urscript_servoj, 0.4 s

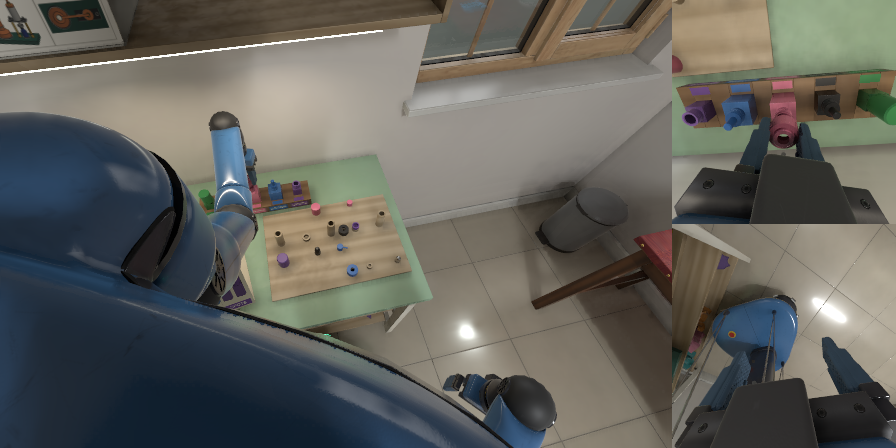R joints 7 -33 136 0 -103 -2, 230 -235 131, 0 0 -100, -8 -100 0, 94. L joints 44 33 64 0 -98 163, 472 599 143, 0 -1 -100, -45 89 0, 35. Torso joints 731. Base. Head 30 59. Camera 89 34 891, 44 26 -86, 50 -87 0
servoj([0.1266, -0.5768, 2.3687, -0.0035, -1.7930, -0.0427]) # right
rq_move(0) # right
servoj([0.7765, 0.5797, 1.1208, 0.0037, -1.7046, 2.8371]) # left
rq_move(160) # left
set_torso([0.731])
set_base([0.000, 0.000, 0.0000])
set_head([0.5251, 1.0363])

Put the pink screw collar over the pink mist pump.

servoj([0.7767, 0.5787, 1.0893, 0.0037, -1.6716, 2.8366]) # left
rq_move(186) # left
set_base([0.000, 0.000, 0.0001])
